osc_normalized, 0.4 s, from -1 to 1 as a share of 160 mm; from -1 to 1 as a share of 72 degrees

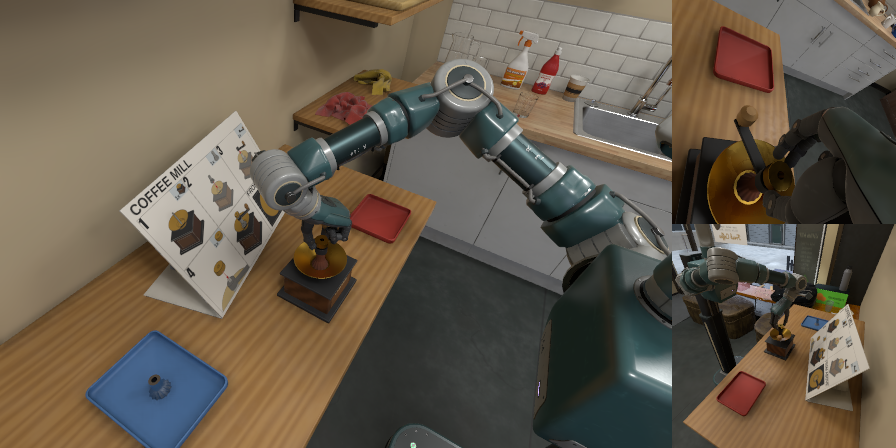R 518 -76 169, 1 1 -100, -45 -89 -1, 32, tips 15 23 124, 23 70 125, 6 70 125, -10 40 66, -21 39 59. Base. Camera 295 365 675, 30 -67 -68, -87 -48 9

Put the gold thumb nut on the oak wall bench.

[0.005, -0.002, 0.001, 0.001, 0.002, 0.120, 0.52, 0.000, 0.000, 0.000, 0.000, -0.029, 0.000, 0.000, -0.023, 0.000, 0.000, 0.000, 0.000, 0.000, 0.000, 0.000, 0.000, 0.000, 0.000]
